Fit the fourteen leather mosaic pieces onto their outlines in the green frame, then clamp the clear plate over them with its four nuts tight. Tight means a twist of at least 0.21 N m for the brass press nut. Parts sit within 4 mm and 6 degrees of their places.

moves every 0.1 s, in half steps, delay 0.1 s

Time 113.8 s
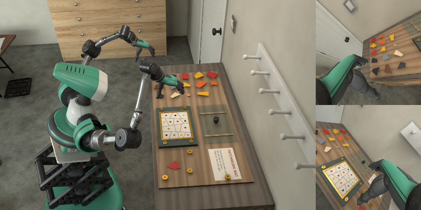C542 R502751553499600500591501542096t515488623i521606624m504606625r487607622l472604602e455767495 L467770663501600500409501458096t515512623i521394624m504394625r487393622l472396602e382768689

hold
R497496499 L497496499
R497488499e501494502 L497488499e504498500
R495478498e501486502 L497476497e509494501
R495468498501500497500e500474500 L497468497501500497500e508484499
R495462498e495466498 L495464498e503476497
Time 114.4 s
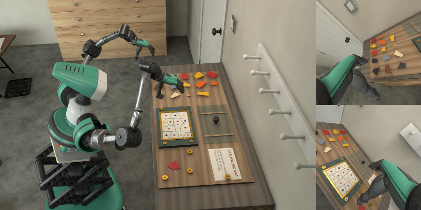C542 R502747553500600500591500542096t515488623i521606624m504606625r487607622l472604602e456764495 L467765663502600500409501458096t515512623i521394624m504394625r487393622l472396602e383766689

R497456497e493458499 L496456500e501468493
R497450499e493452503 L497450499e503460490
R498444501e491446506 L499444498e501456487
R498446501e489446504 L500446500e501456487
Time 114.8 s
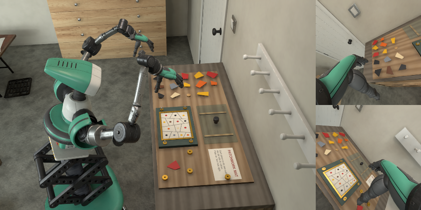C542 R501738552500600500591500542096t515488623i521606624m504606625r487607622l472604602e454754496 L466756663502600500409502458096t515512623i521394624m504394625r487393622l472396602e383758687

R500454500e489450500 L498454501e498460490
R502458499e490454497 L500458500e494460491
R500454500e488450498 L500456500e496456489
R498456501e488452498 L500456500e494458491
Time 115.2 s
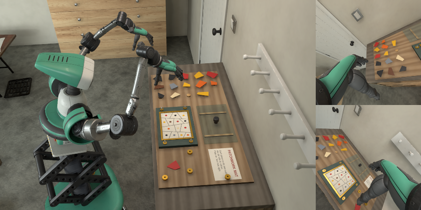C542 R501726552500600500591500542096t515488623i521606624m504606625r487607622l472604602e452743496 L466745663502600500409502458096t515512623i521394624m504394625r487393622l472396602e383749685

R500456500e488452498 L500456500e494458491
R500456500e490452497 L500456500e496458489
R500454500e489450500 L500454500e496456489
R500454500e490452502 L500454500e496458489
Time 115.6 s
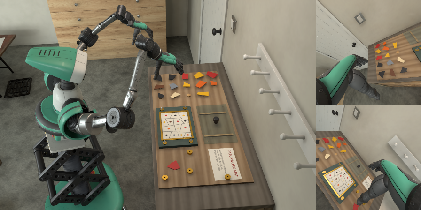C542 R501718552500600500591500542096t515488623i521606624m504606625r487607622l472604602e449733496 L466737663502600500409502458096t515512623i521394624m504394625r487393622l472396602e382740682

R500456500e490454502 L500456500e498460490
R500458500e492456501 L500460500e496462491
R501460502e491456499 L500462500e496462491
R502462499e491456499 L501462502e496462491
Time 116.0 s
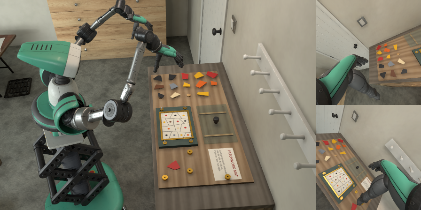C542 R501708553500600500591500542096t515488623i521606624m504606625r487607622l472604602e447724497 L466727663502600500409502458096t515512623i521394624m504394625r487393622l472396602e381732680

R502460499e492458501 L500460500e498462490
R500460500e494460502 L500462500e498464490
R501462502e494458500 L500460500e499462492
R501460502e492456501 L503460501e498460490
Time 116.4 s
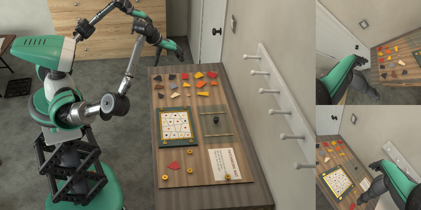C542 R501700553500600500591500542096t515488623i521606624m504606625r487607622l472604602e446715497 L466719663502600500409502458096t515512623i521394624m504394625r487393622l472396602e381724678

R500460500e493458503 L500460500e500462489
R500462500e495460504 L500464500e501468491
R502464499e496460501 L500464500e501466493
R503460501e494456502 L502458499e501462491
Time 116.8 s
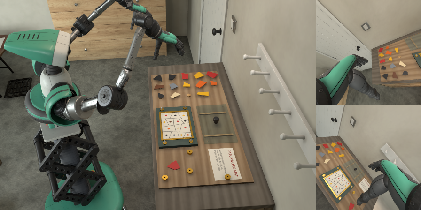C542 R502692553500600500591500542096t515488623i521606624m504606625r487607622l472604602e445706498 L466711663502600500409502458096t515512623i521394624m504394625r487393622l472396602e381717676

R500458500500500500500e495456504 L500460500e503462490
R500460500e495458504 L500460500e503464490
R501464502e497462503 L501464502e501466493
R501464502e496462501 L501464502500500500500e503466492
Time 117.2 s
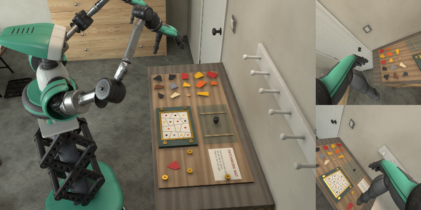C542 R502685553500600500591500542096t515488623i521606624m504606625r487607622l472604602e444698498 L466704663502600500409502458096t515512623i521394624m504394625r487393622l472396602e381709675

R500464500e496462501 L501466502e503468492
R502466499e497464503 L500468500e504470494
R502468499e499466503 L500468500500500500500e504472494
R500468500e500466500 L502468499e506472493
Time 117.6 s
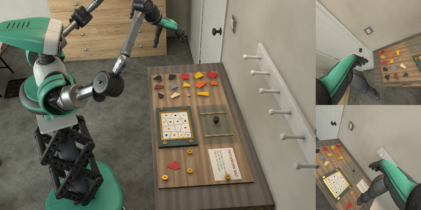C542 R502677553500600500591500542096t515488623i521606624m504606625r487607622l472604602e443690499 L467696663501600500409501458096t515512623i521394624m504394625r487393622l472396602e382703673

R500472500e501466497 L502470499e505476496
R501478502e500472496 L500478500e506482498
R500486500501500502500e501482497 L500488500e506492498
R500496500 Le509504496
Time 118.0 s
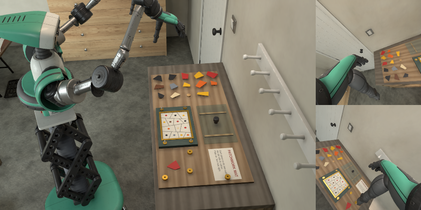C542 R502673553500600500591500542096t515488623i521606624m504606625r487607622l472604602e443685498 L467691663502600500409501458096t515512623i521394624m504394625r487393622l472396602e383699673

hold
hold
hold
hold
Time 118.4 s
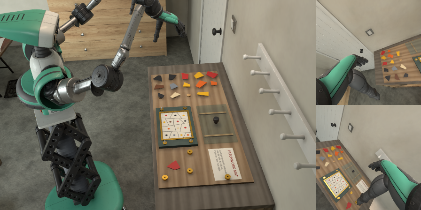C542 R502673553499600500591501542096t515488623i521606624m504606625r487607622l472604602e443685498 L467692663501600500409501458096t515512623i521394624m504394625r487393622l472396602e383700672

B500500499
B501500494
B503500485
B506501474
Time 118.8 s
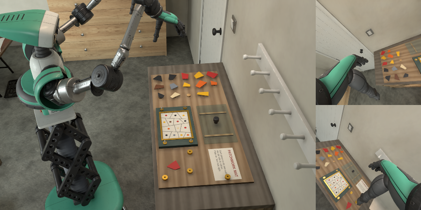C542 R502673551499600500591501541096t515488623i521606624m504606625r487607622l472604602e442685497 L469691661502600500409501460096t515512623i521394624m504394625r487393622l472396602e386700672

B509501463
B511501453
B513501444
B515502437
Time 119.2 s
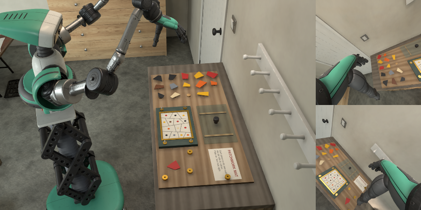C542 R503673534499600500596501529096t515488623i521606624m504606625r487607622l472604602e436685488 L484692648501600500404501472096t515512623i521394624m504394625r487393622l472396602e402700669

B516502430
B517501424
B518501420
B519501417
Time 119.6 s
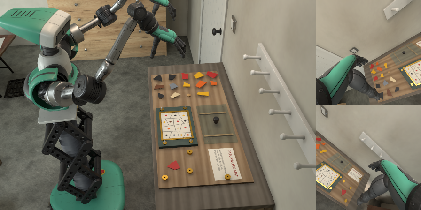C542 R499673511499600500599501511096t515488623i521606624m504606625r487607622l472604602e423685476 L501691626501600500401501490096t515512623i521394624m504394625r487393622l472396602e429700660

B519501416
B519501416
B519502418
L498498501500500500500 B518502421
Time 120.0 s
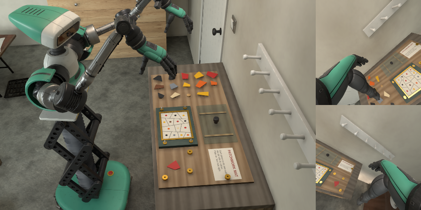C542 R486673478499600501599501484096t515488623i521606624m504606625r487607622l472604602e406685466 L520692588501600499401501517096t515512623i521394624m504394625r487393622l472396602e456700643

R498498501498500501500 B517501425
B516501431
B515501438
B512501446
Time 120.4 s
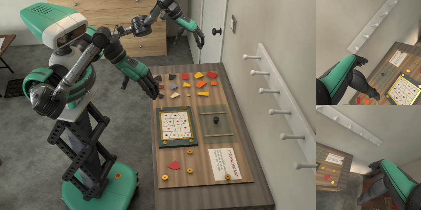C542 R471673456499600500593501464096t515488623i521606624m504606625r487607622l472604602e391685461 L526691558501600499407501536096t515512623i521394624m504394625r487393622l472396602e475700625

B510501455
B508501464
B506501475
B503500486
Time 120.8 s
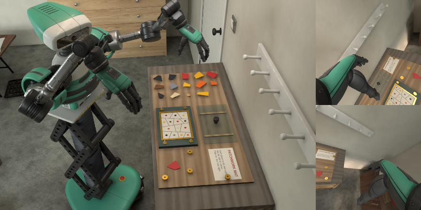C542 R462673446499600500589501455096t515488623i521606624m504606625r487607622l472604602e382685460 L527691542501600499411501546096t515512623i521394624m504394625r487393622l472396602e483700613

L499498503
hold
hold
hold
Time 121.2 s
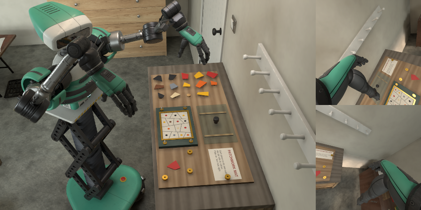C542 R460673445499600500588501453096t515488623i521606624m504606625r487607622l472604602e381685460 L527691540501600499412501547096t515512623i521394624m504394625r487393622l472396602e484700612

hold
hold
hold
Li501500500r500507501l500501501
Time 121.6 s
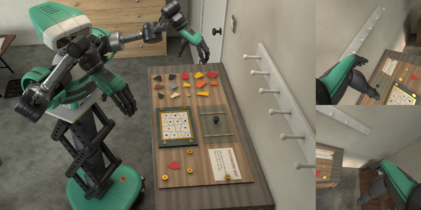C542 R461673445499600500588501453096t515488623i521606624m504606625r487607622l472604602e381685460 L527691540501600499412501547096t515512623i521394624m504394625r487393622l472396602e484700612

Li502500500m501500500r500533498l502518507
Lm502500500r501561474l505549500
Li502500500r502553453l507562474
Lr500528451l504541454
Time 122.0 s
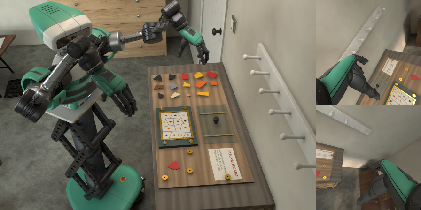C542 R460673445499600500588501453096t515488623i521606624m504606625r487607622l472604602e381685460 L527691540501600499412501547096t515512623i523395624m506394625r489454596l477447601e484700612

Lr501507475l501514462
Lr501501493l500500481
Lr501500498l501500497
L499502503500498500500t500495501i500508501m500505500r500499496l501500497
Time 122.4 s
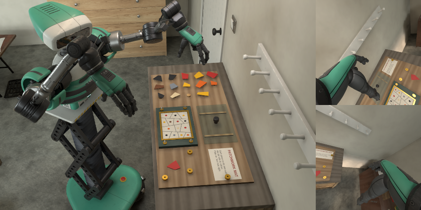C542 R461673445499600500588501453096t515488623i521606624m504606625r487607622l472604602e381685460 L527691540501600499412501547096t515512623i524395624m506394625r490460569l479461562e484700612

L501508508500496500500t500490501i500514501m500511500
L505518517500490500500t500489501i500514500m500512500
L509530529500484500500t500487500i500511500m500512500r500500499
L513550544500474500500t500488500i500512500m500512500
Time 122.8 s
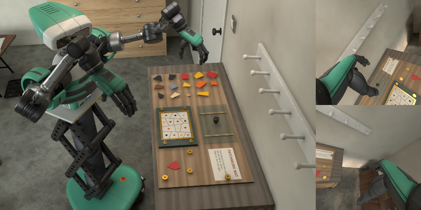C542 R460673445499600500588501453096t515488623i521606624m504606625r487607622l472604602e381685460 L528695543501600499409501541075t515499624i524411625m506407625r490460567l479461560e484703615

L517572564500464500500t500488500i500513500m500512500
L521588578501456502500t500487500i500512500m500512500
L523596585501450502500t500489500i500505500m500511500
L524598587503448501500t500496500i500503500m500505500
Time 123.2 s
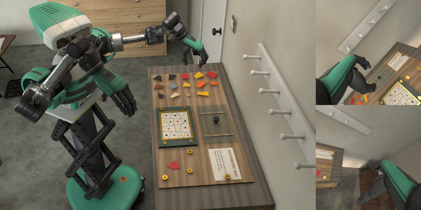C542 R461673445499600500588501453096t515488623i521606624m504606625r487607622l472604602e381685460 L533715560501600499400501507043t515483624i524425625m506424625r490460566l479461560e486714628

L524600587502448499500t500498500m500504500e488544567
L524600587502448499500t500501500m500501500e485536564
L524600587500448500500t500499500i500501500m500502500r500500499l500500499e482540557
L523600585501450502500r500500499e483538548
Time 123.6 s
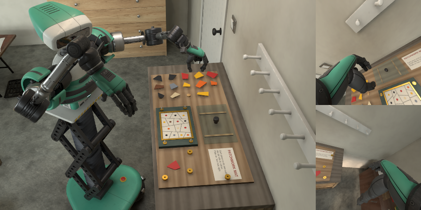C542 R460673445499600500588501453096t515488623i521606624m504606625r487607622l472604602e381685460 L539736578501600499405501470041t515482624i524427625m506426625r490460566l479461559e483723641

L524598587501450502500t500498500i500501500
L524600587503448501500t500498500m500501500r500500499l500500499
L524598587502448499500t500498500i500499500m501500500r500500501l500500501
L524600587502448499500i500499500r500500501
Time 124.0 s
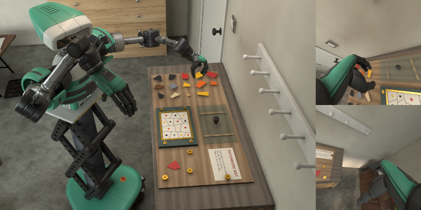C542 R461673445499600500588501453096t515488623i521606624m504606625r487607622l472604602e381685460 L544756596501600500422501438038t515480624i524427625m506427625r490460566l478461559e479730649

L524600587500448500500
L524598587500448500500
L526598587502450499500e490520508
L526600587502450499500
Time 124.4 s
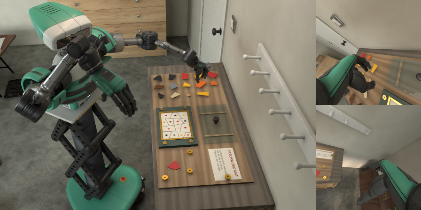C542 R461673445499600500588501453096t515488623i521606624m504606625r487607622l472604602e381685460 L550777614500600500449500414038t515480624i524426625m507427625r490460566l478461560e476735653

L526598587500448500500
L523600585500448500500
L523598585500448500500
L522596582502452499500
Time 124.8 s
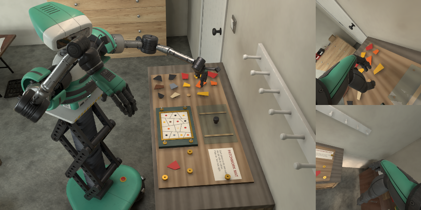C542 R461673445499600500588501453096t515488623i521606624m504606625r487607622l472604602e381685460 L555796630500600500480500402038t515480624i524426625m507427625r490460566l478461560e476741649

L520590572502460499500
L514576550501470497500
L509556527499484498500
L503538507499494498500
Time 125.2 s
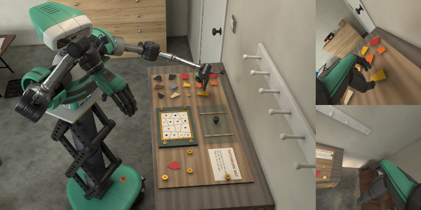C542 R461673445499600500588501453096t515488623i521606624m504606625r487607622l472604602e381685460 L558812641500600500503500400038t515480624i524426625m507427625r490460566l478461560e478746640

L502524499
L499512498
L500504500
hold
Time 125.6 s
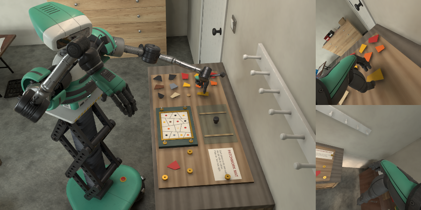C542 R460673445499600500588501453096t515488623i521606624m504606625r487607622l472604602e381685460 L558816641500600500503500400038t515480624i524426625m507427625r490460566l478461560e478747638

hold
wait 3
L500506500
L502514499
L502522499501498502500
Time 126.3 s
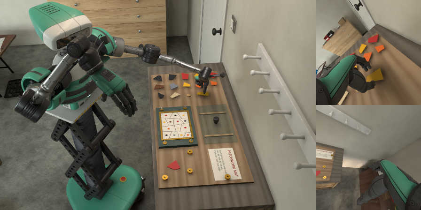C542 R460673445499600500588501453096t515488623i521606624m504606625r487607622l472604602e381685460 L558817641500600500503500400038t515480624i524426625m507427625r490460566l478461560e478747637

L500528500
L500528500
L498524501
L500516500
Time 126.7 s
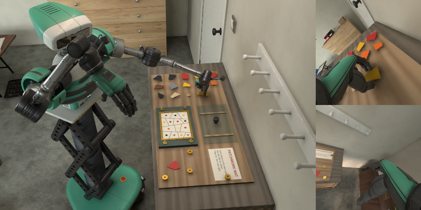C542 R461673445499600500588501453096t515488623i521606624m504606625r487607622l472604602e381685460 L558822641499600500504500400038t515480624i524426625m507427625r490460566l478461560e479749631

L500510500
L500504500
hold
L500500500
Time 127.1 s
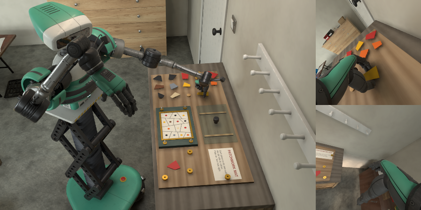C542 R461673445499600500588501453096t515488623i521606624m504606625r487607622l472604602e381685460 L558824641500600500504500400038t515480624i524426625m507427625r490460566l478461560e479749630

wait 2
Lt500497500i500503500m500503500
Lt500495500i500505500m500505500
Li500505500m500505500
Lt500495500i500505500m500505500
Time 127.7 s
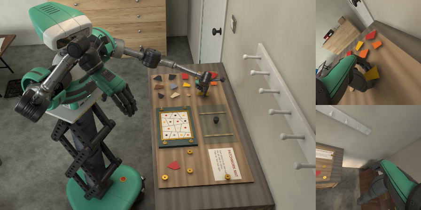C542 R461673445499600500588501453096t515488623i521606624m504606625r487607622l472604602e381685460 L559824641500600500504500400031t515477625i524430625m507431625r490460566l478461560e479749629

Lt499500500i500501500m500501500
Lt500498499r500500499l501500499
Lr500500498l501500498
Lt500496499i500502499m499502499
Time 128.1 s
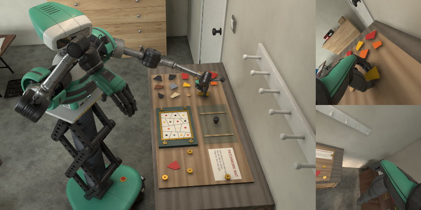C542 R461673445499600500588501453096t515488623i521606624m504606625r487607622l472604602e381685460 L559824641500600500504500400030t515476624i524431626m507431626r490460565l479461559e479749629

Lr500500498
Lt500497500
Lm500502500l500499499
L500498500
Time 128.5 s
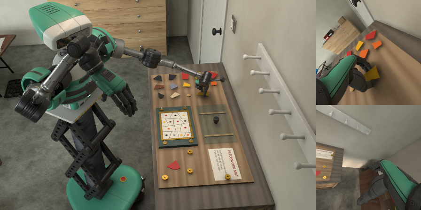C542 R461673445499600500588501453096t515488623i521606624m504606625r487607622l472604602e381685460 L558824641500600500504500400030t515477624i524432625m506432625r490460564l479461558e479749629

L500490500
L500480500
L498464501
L497450497500502500500e496482545
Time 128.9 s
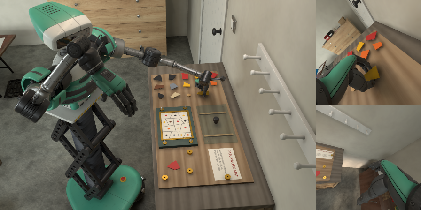C542 R461673445499600500588501453096t515488623i521606624m504606625r487607622l472604602e381685460 L558820641500600500504500400030t515477625i524432625m506432626r490460564l479460557e479748633

L482446481500512500500e486482568
L465450462500522500500e476486581
L442464441498534501500
L422482419499546503500
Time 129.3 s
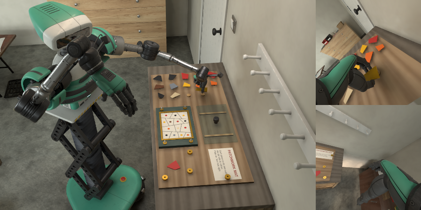C542 R461673445499600500588501453096t515488623i521606624m504606625r487607622l472604602e381685460 L552810634500600500490500401030t515477625i524432625m506432626r490460564l479460557e475745648

L408494405499554503500
L406500400498556501500
L406500400498556501500
L406500400499558503500e489494520
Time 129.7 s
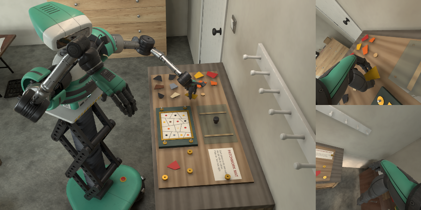C542 R460673445499600500588501453096t515488623i521606624m504606625r487607622l472604602e381685460 L533809615501600500453501412030t515477625i524432625m506432626r490460564l479460557e469745659

L406500400499558503500e495496509
L407500402499558503500
L406502400499558503500
L406502400498556501500
